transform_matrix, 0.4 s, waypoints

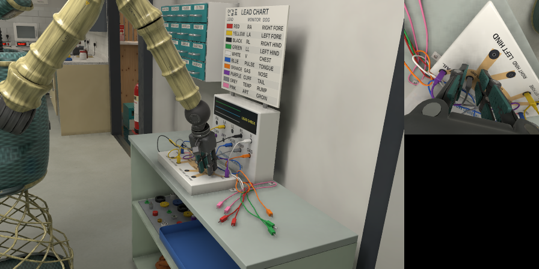R 686 -420 830, 30 15 -94, -45 89 -1, 27. Base. Camera 55 -1498 1328, 47 84 -29, 88 -48 4
matrix: -0.839 -0.451 0.302 0.686 -0.427 0.892 0.146 -0.420 -0.336 -0.007 -0.942 0.830; gripper: 0.027
base: 0.000 0.000 0.000

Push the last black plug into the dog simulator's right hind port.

matrix: -0.839 -0.452 0.302 0.687 -0.429 0.892 0.145 -0.420 -0.335 -0.007 -0.942 0.837; gripper: 0.028
